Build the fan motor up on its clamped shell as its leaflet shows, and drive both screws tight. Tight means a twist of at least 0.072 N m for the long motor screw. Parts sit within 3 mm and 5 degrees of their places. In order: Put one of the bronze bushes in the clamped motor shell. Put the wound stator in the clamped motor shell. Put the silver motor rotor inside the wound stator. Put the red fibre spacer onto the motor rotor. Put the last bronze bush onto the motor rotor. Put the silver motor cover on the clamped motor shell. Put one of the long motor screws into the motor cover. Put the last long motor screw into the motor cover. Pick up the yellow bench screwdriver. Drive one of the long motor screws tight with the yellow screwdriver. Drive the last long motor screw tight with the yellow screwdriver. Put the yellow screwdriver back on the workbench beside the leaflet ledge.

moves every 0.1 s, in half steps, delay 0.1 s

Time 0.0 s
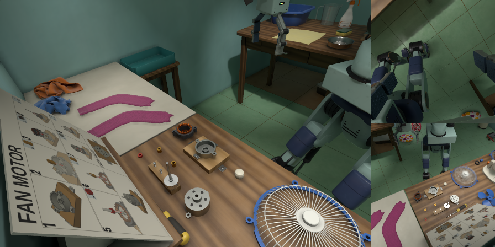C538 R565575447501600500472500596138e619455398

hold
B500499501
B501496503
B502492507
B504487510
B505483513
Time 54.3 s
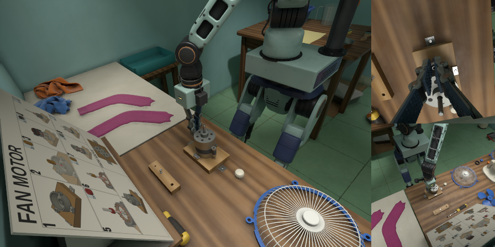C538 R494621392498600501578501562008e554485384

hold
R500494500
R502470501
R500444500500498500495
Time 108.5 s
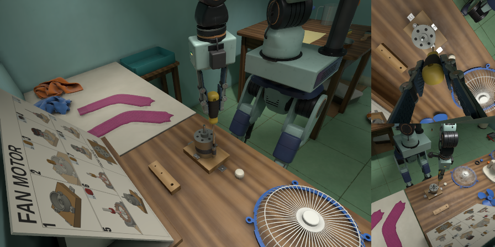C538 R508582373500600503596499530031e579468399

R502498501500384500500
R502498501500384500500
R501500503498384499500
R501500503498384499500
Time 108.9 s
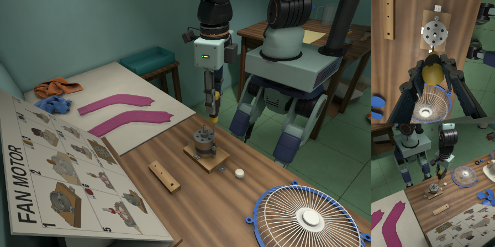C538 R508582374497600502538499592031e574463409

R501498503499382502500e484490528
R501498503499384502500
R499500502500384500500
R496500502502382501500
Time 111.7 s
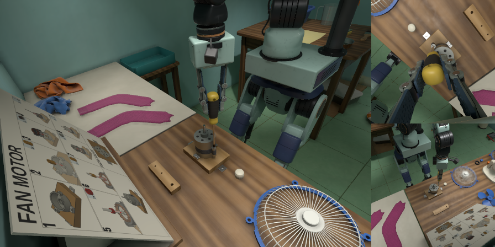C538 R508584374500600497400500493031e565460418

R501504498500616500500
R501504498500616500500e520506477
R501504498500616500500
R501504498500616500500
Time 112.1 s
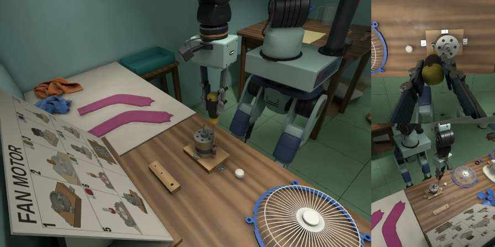C538 R509584374498600498429500571031e568461415

R501504498500616500500
R499506497500618500500e523516463
R499506497501608498500
R499506497500568500500
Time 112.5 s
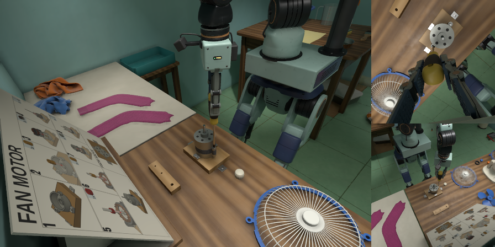C538 R509584374497600500508500600031e573463409

hold
hold
R500506500500502500500
hold
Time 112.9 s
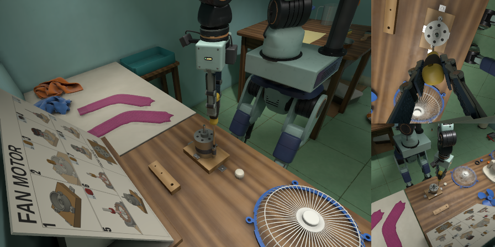C538 R509584374498600501537500593031e575464406

R500506500500506500500
R500506500500536500500
R499506497502570501500
R499506497503586499500e522522457
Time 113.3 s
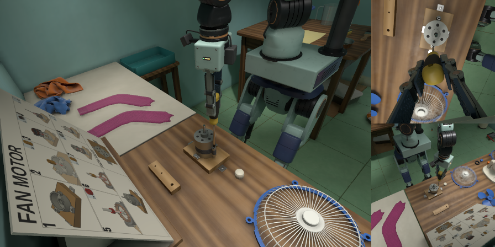C538 R508584374498600501548500588031e575464406

R498506499501584498500
R500506500500554500500
hold
hold
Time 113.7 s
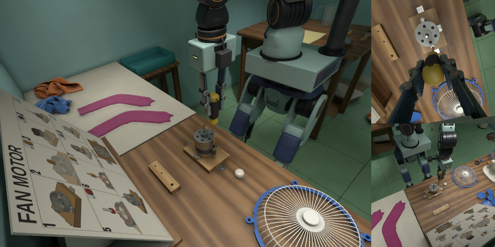C538 R508584374499600502586499551031e579468399

hold
R498506499500538500500
R498506499501574498500
R499506497503588499500
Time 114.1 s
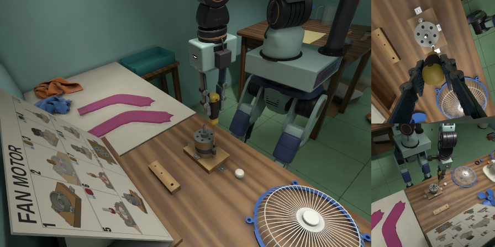C538 R508584374500600502591500541031e579468398

R501506498502584501500e524530458
R501506498500554500500
R501506498500522500500
hold
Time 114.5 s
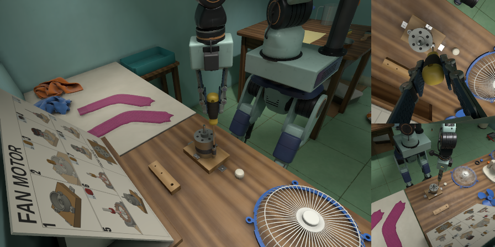C538 R508584373501600502599499489031e583473391

R500506500500504500500
R500504500500502500500
R500494500500492500500
R500480500500476500500
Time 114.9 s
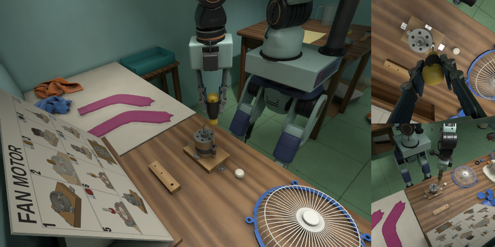C538 R508584373501600503599500488031e583473391

R500464500500446500500
R502458501500416500500
R501456498500400500500
R501454498500394500500
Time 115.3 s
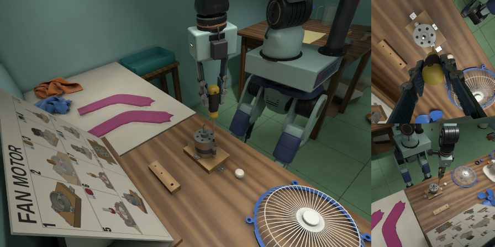C538 R508576373499600503593499536031e582468399

R500454500500394500500
R498458503500394500500
R493462508498392499500e482480556
R490470513498394499500e484484548
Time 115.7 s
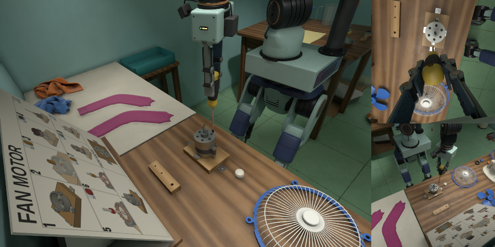C538 R508567373497600502538499592031e578461414

R485476519499392502500e482488545
R482482524499392502500
R476490530500392500500
R471496534500392500500
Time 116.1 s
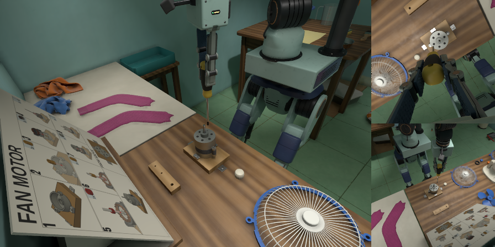C538 R504562378497600499458500591031e574458424

R469498538501392503500
R470500541501394503500
R470500541501392503500
R469502538500390500500
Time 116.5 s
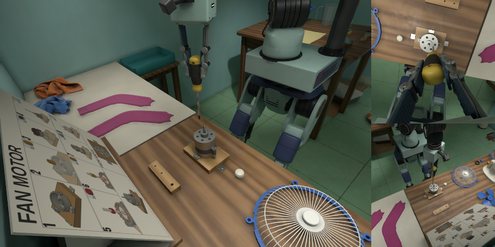C538 R497562386499600497406499533031e570457428

R473506535502390501500
R477514528501392503500
R483520522499394502500e483504486
R486528517500392500500
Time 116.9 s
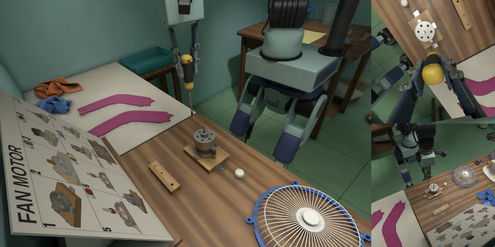C538 R492564393501600497412499452031e566458427

R492536509501392503500
R495542504501392503500
R498546503499392502500
R499546502499398502500
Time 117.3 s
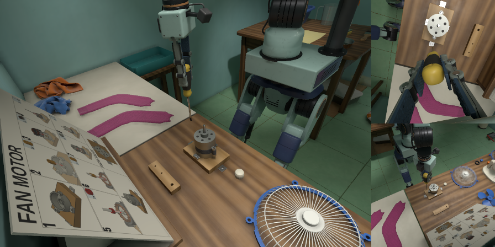C538 R490572395503600499474500404031e561459424

R500534500499426502500
R502520501500456500500e484504507
R502512501502470501500e477500528
R499510502500474500500e471498543
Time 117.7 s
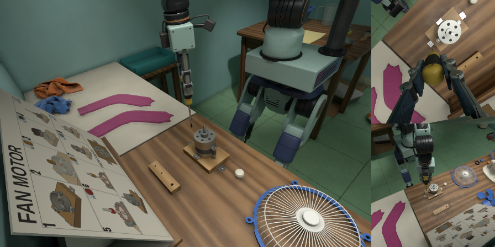C538 R490579395503600501523500403031e557460423

R497506501500482500500e478500536
R498502499500492500500
hold
hold
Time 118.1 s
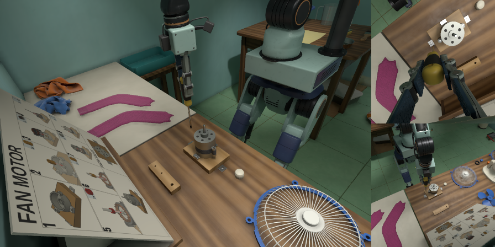C538 R490580395503600501534500406031e552460429

R518502480498500499500
R531504462
R524502470
R508502491
